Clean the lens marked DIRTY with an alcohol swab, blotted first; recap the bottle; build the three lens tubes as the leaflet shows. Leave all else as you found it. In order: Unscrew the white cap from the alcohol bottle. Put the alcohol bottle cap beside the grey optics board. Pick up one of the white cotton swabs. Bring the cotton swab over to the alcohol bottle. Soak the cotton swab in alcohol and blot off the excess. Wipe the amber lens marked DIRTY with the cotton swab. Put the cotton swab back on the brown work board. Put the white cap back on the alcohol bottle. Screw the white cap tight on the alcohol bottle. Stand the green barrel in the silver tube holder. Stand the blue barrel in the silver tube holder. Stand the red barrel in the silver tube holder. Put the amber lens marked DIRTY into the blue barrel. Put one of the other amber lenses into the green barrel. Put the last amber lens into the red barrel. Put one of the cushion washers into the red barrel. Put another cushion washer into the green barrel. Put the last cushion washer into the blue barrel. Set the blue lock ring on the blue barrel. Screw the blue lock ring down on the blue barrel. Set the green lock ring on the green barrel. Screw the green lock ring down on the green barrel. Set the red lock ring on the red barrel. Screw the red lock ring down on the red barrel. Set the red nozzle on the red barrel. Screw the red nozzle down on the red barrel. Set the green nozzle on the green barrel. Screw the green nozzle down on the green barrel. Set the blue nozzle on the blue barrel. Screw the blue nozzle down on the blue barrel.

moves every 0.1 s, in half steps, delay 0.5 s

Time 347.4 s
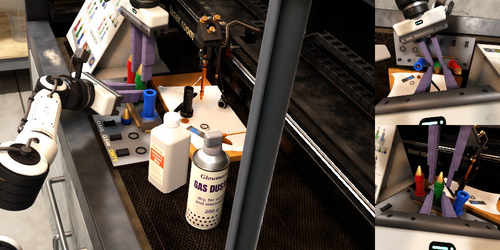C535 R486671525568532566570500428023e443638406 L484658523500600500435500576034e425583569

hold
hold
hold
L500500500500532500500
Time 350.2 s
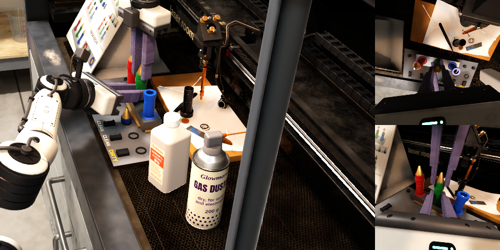C535 R486671525568533566570500428023e444638406 L484658523499600500566500425024e426590571

hold
hold
hold
hold
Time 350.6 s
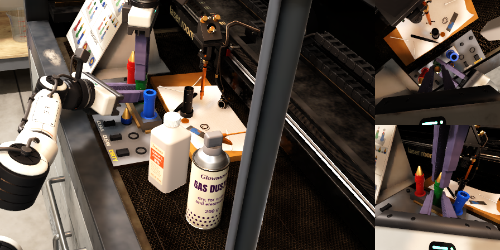C535 R486671525568532566570500428023e444638406 L484658523500600500483500401024e426591571

L500500500500494500500
L500500500500468500500
L500500500500438500500e499490498
L500500500500410500500
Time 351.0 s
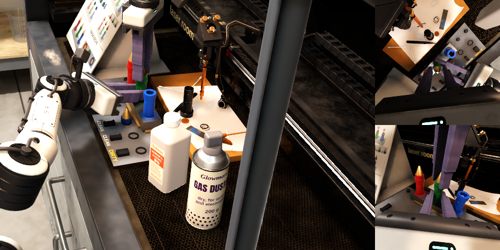C535 R486671525568532566570500428023e443638406 L484658523500600500470500405033e426591571

L500500500500394500500
L500500500500386500500
L500500500500384500500e499490498
L500500500500386500500
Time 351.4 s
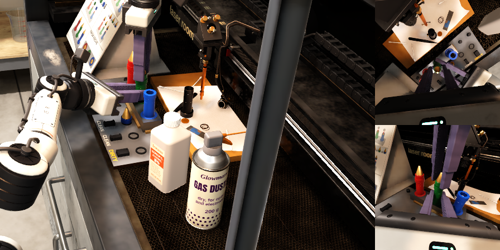C535 R486671525568532566570500428023e444638406 L484658523500600500487500401033e426591571

L500500500500386500500
L500500500500384500500
L500500500498384501500e498486496
L500500500498384501500
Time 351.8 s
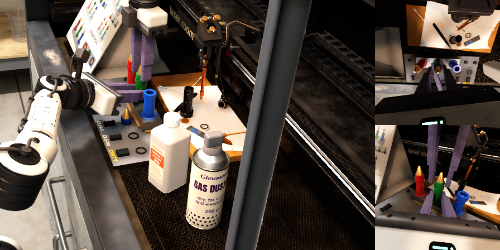C535 R486671525568532566570500428023e443638406 L484658523500600500562500422033e425590571

L502500499500384500500
L500500500500386500500
L500500500500386500500
L500500500500384500500e497490499
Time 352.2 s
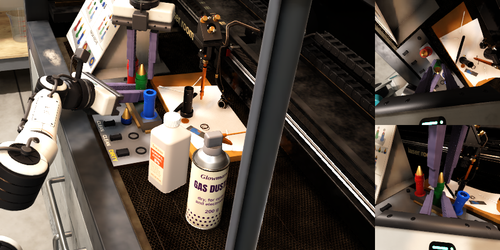C535 R486671525568532566570500428023e443638406 L484658523500600500600500497033e425589570

L500500500500384500500
L500500500500386500500
L498502501500386500500e498488496
L500500500500384500500
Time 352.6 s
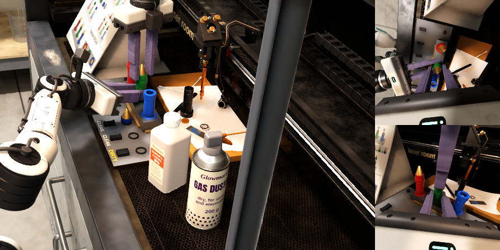C535 R486671525568532566570500428023e444638406 L484658523500600500574500567033e425586570

L500498500500384500500
L500500500501384502500
L500500500501388502500e501484493
L500500500500402500500
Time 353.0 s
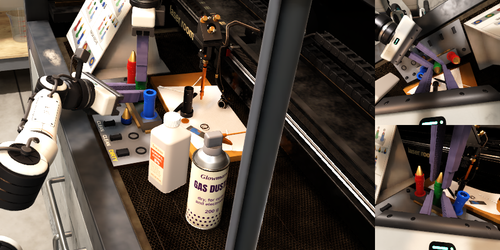C535 R486671525568532566570500428023e443638406 L484658523500600500485500599033e425585570

L500500500500422500482
L500500500500456500500
L500500500500486500500
L500500500
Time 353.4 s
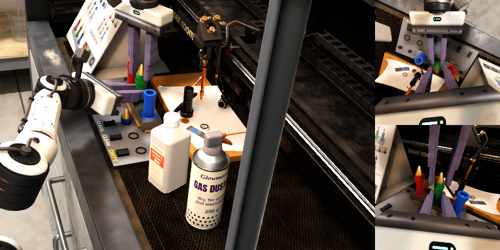C535 R486671525568532566570500428023e444638406 L484658523500600500414500552033e425583569

hold
hold
hold
hold
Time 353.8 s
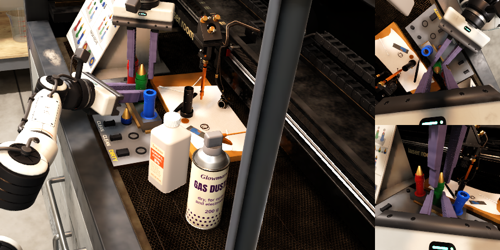C535 R486671525568532566570500428023e443638406 L484658523500600500400500507033e424581568

L500500500500532500500
L500500500500566500500
L500500500500590500500
L500500500500606500500e499506503
L500500500500614500500
L500500500500614500500
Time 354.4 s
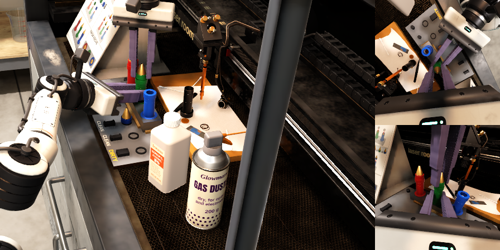C535 R486671525568532566570500428023e443638406 L484658523500600500401500510024e424581568

L500500500500614500500e500508504
L498500501500616500500
L498500501500616500500
L498500501500616500500e499508503
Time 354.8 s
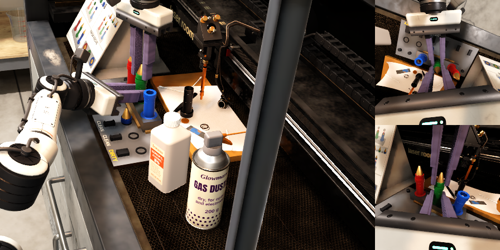C535 R486671525568532566570500428023e443638406 L484658523500600500432500573024e425582569

L500500500500616500500
L501500502500616500500
L501500502500614500500e501506502
L501500502501614497500
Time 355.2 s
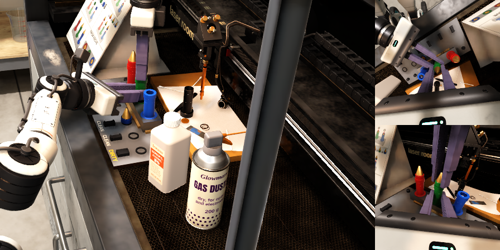C535 R486670525568532566570500428023e443638406 L484658523500600500512500599024e425585569

L500500500501616497500
L500500500500616500500e502502499
L500500500500616500500
L500500500502616499500
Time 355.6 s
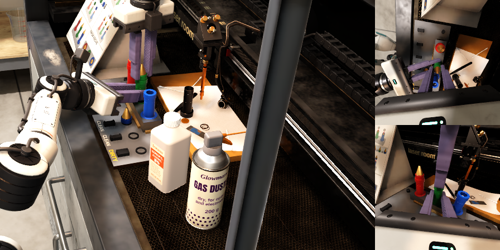C535 R486671525568532566570500428023e443638406 L484658523499600499584501554024e425587570

L500500500500614500500
L500500500500616500500
L498500501500618500500e500500500
L498500501500614500500
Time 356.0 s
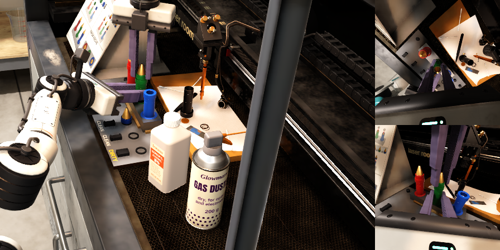C535 R486671525568532566570500428023e443638406 L484658523500600499595500470024e425588570

L500500500500600500500
L500500500500580500500
L500500500500546500500
hold
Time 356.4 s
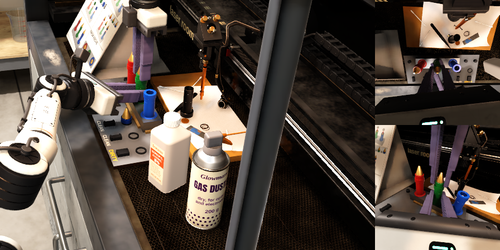C535 R486671525568532565569500428023e443638406 L484658523500600500538500408024e426590571

hold
hold
R498500501500498500519 L500500500500502500510
hold
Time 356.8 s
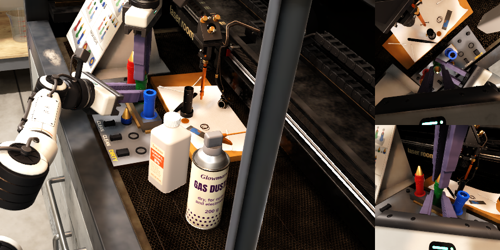C535 R486671525568532565569500428023e443638406 L484658523500600500474499403024e426591571

hold
hold
hold
hold
hold
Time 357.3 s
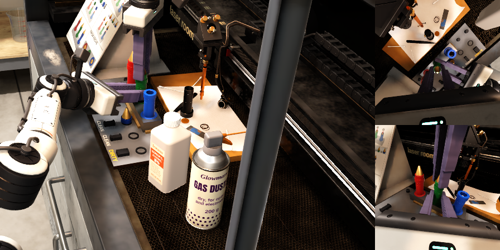C535 R486671525568532565569500428023e443638406 L484658523500600500471499404024e426591571

hold
R494496492 L500488500
R484492481 L500474500
R472486469 L500456500
R460482464 L500446500500496500500
R446484462 L499456498500470500500e499476494
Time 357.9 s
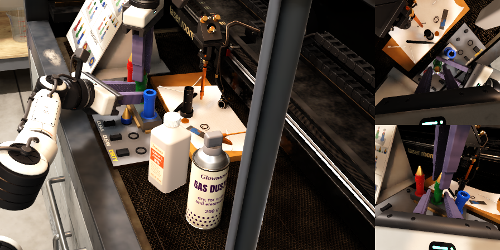C535 R486671525568532566570500428042e443638406 L484658523500600500471499404034e426591571

R438488459 L498476496502442499500
R444492440 L498486492500424500500
R465494419 L497490490500414500500
R499496407 L497492488500410500500
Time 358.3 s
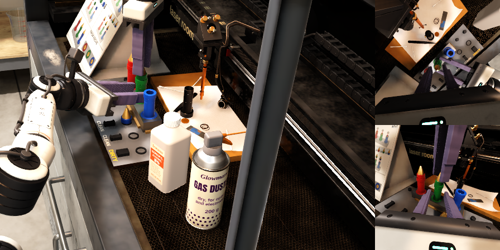C535 R483669521568532566570500428042e444638402 L484653523500600500471499404034e426590571

R532498406 L494494487500410500500e501484493
R560500417 L494498487498410501500e499484494
R574500433 L494498487498410501503e500488496
R571502454 L495500489500410500500e502490495
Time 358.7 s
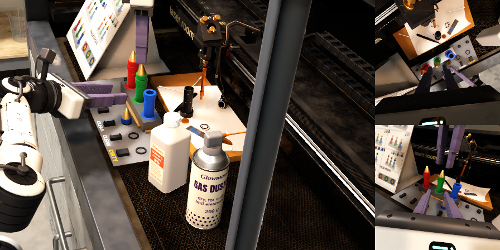C535 R471666513568532566570500428042e444639394 L483646522500600500500500400034e425586570

R558502474 L496502487500410500500e502490495
R540500487 L495506485500410500500e502492495
R526500494 L493506486500410500500e502492495
R514500497 L493508486500410500500e500492496
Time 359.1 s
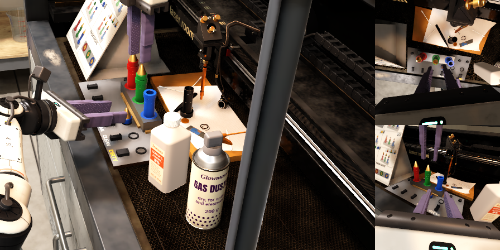C535 R475665491568532566570500428042e444636374 L482645519500600500569500428034e425583568

R509500500 L495510485498410501500e500492496
L495512485498410501500e500492496
L494514487500410500500e502492495
L494516487500412500500e502492495
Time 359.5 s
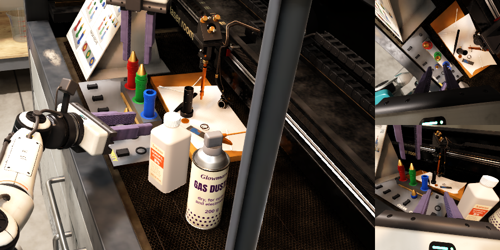C535 R488665484568532566570500428042e443631366 L481645517500600500599500488037e426581567

L495520485500412500500
L495526485500410500500
L496532487500410500500
L495540489500412500500
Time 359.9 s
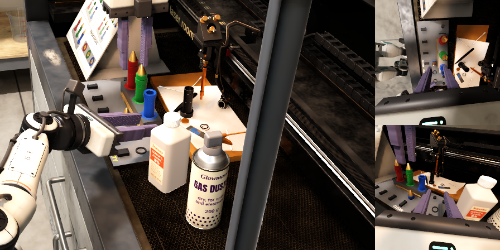C535 R490665484568533566570500428042e443631365 L480647513500600500585501553037e426579566

L495546489500416500500e507498492
L496546491500434500500
L497540495500456500500
L499532498500478500500
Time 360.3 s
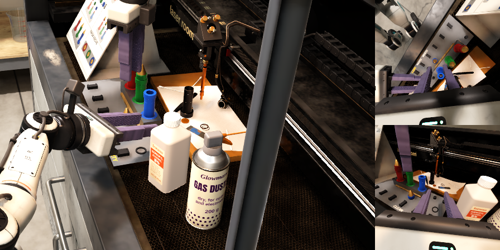C535 R490665484568532566570500428042e443631365 L478652510500600500532500595037e427578565

L499522498
L499512498
L500506500
hold
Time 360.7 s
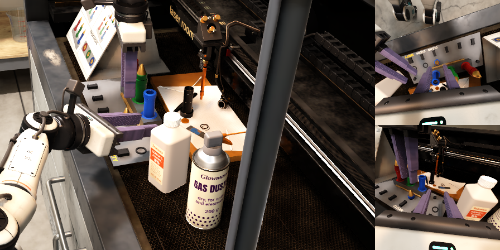C535 R490665484568533566570500428042e443631366 L477661508500600500473500596037e429578563

hold
hold
L501516502
L501534502
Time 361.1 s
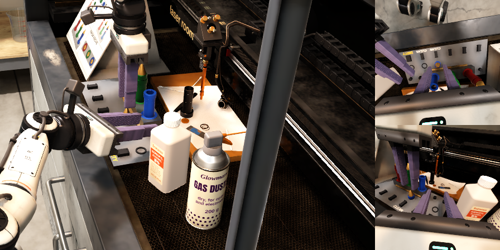C535 R490665484568532566570500428042e443631366 L477667508500600500464500593037e430580563

R500500500 L501544502
L500542500
L500536500
L500528500
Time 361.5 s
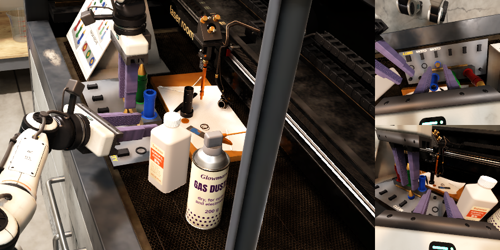C535 R490665484568532566570500428042e443631366 L477667508500600500464500593037e430580563

L500518500e503518505
L500510500e501516506
Le500510504
hold
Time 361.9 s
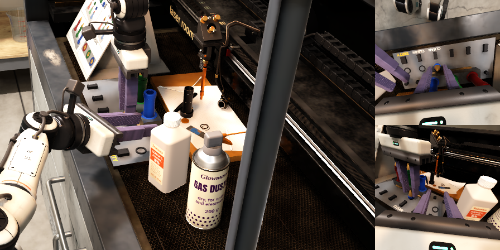C535 R490665484568533566570500428042e443631365 L477676508499600500464500593037e432584562

hold
L500500500500500500478
hold
hold
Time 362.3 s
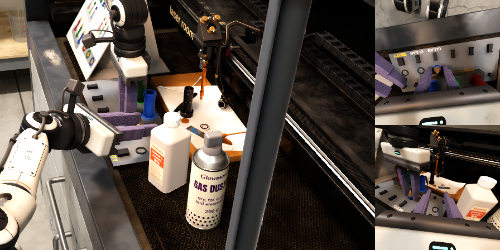C535 R490665484568532566570500428042e443631365 L477680508500600500464500593037e433587563

hold
hold
hold
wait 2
L500488500
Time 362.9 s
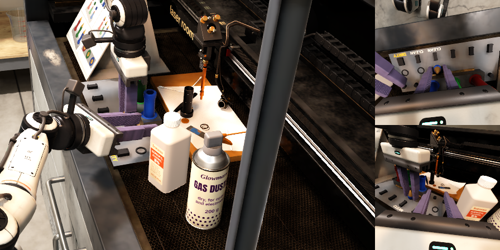C535 R490665484568533566570500428042e443631365 L477680508500600500464500593025e433587563

L500472500
L502446499
R499500503 L504424500500498500500
R491500513 L513410500500496500500
R483500528 L522408500500488500500
R475502550 L524426499501464502500
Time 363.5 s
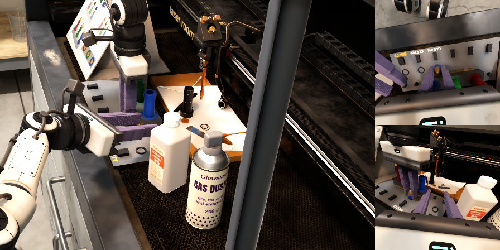C535 R490665484568533566570500428042e443631365 L477678508500600500464500593024e432587563

R473504567 L526450498501438502500e505470478
R482508569 L526472498500424500500e504474480
R501512562 L522484500500420500500e505480482
R517514549 L521492501500420500500
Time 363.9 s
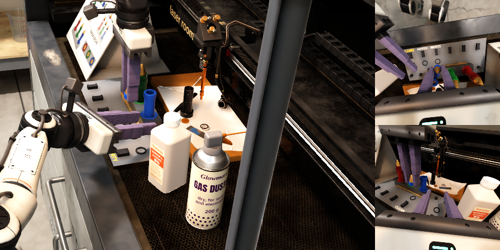C535 R489665486568532566570500428042e444631367 L479661508500600500461500592024e430582564

R527516538 L520498499500420500500
R527514529 L517506498500420500500
R522512523 L515510499502426499500
R516508514 L512512501502442499500
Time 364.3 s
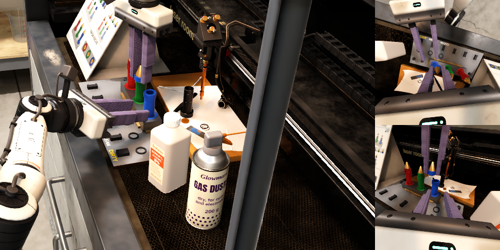C535 R485666500568532566570500428042e446635380 L485651508500600500423500564024e430576560

R509504509500500500468 L506510499499460498500
L502510499499476498500
L500506500500488500500
L500502500
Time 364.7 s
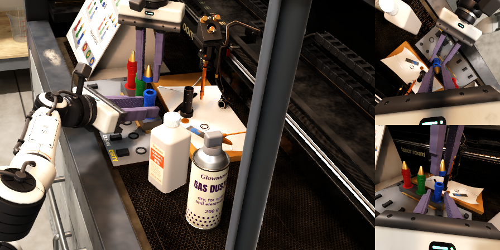C535 R490669507568532566570500428042e446636389 L488651507500600499401500516024e432574556

L500500500500498500500
hold
hold
hold
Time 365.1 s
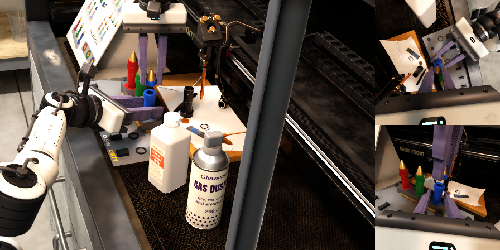C535 R492671510568533566570500428042e446636391 L490653507500600500402500482024e433573555

L499514503
L497528504
L499526503
L500516500500506500500
L500508500500532500500
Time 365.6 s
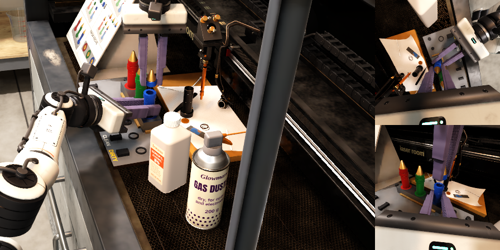C535 R492671510568533566570500428023e446636391 L490653507500600500402500480024e433573555

L500502500500562500500e501504502
L500502500500588500500
L500502500500608500500
L500502500500614500500
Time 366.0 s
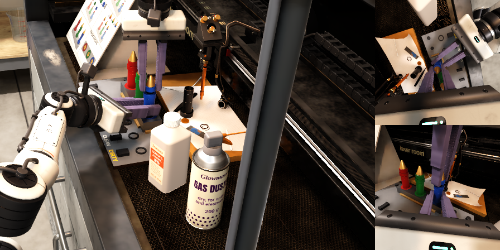C535 R492671510568533566570500428023e446636391 L490658508500600500402500480024e433575556

L500502500500616500500
L500502500500616500500e504516505
L500502500500616500500
L500502500500614500500
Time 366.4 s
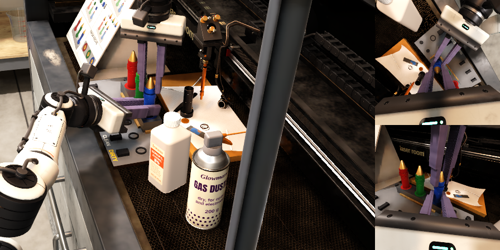C535 R492671509568532566569500428023e446636391 L490658508500600500403500523024e434576556

L500502500500614500500e503508501
L500502500502616499500
L500502500502616499500
L500502500500616500500
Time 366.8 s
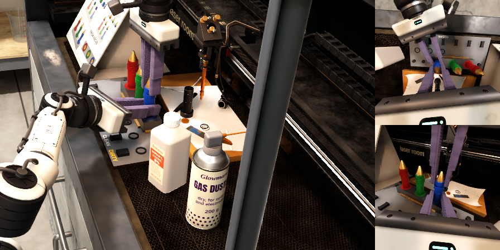C535 R492671510568532566569500428023e446636391 L490658508500600500455500589024e434580558

L498502501500616500500
L498502501502614499500e501508502
L498502501502614499500
L501502502500616500500
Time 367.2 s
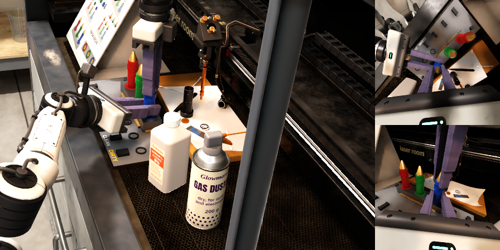C535 R492671510568532566570500428023e446636391 L490658507500600500540500592024e435583558

L501502502500616500500e498508505
L499502503501614497500
L501502502501616497500
L501502502502616499500
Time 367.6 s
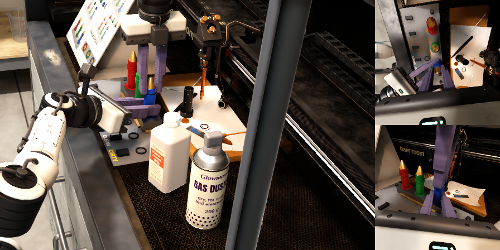C535 R492671510568532566570500428023e446636391 L490658507500600500596500529024e435586559

L501502502500614500500e502504499
L501502502500614500500
L501502502502614499500
L501502502501600497500
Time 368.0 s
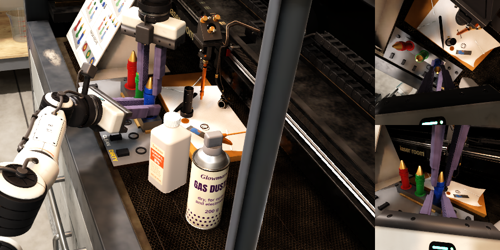C535 R492671510568532566570500428023e446636391 L489658507500600499583500445024e436588560

L501502502500578500510
L500502500500544500509
hold
L500502500
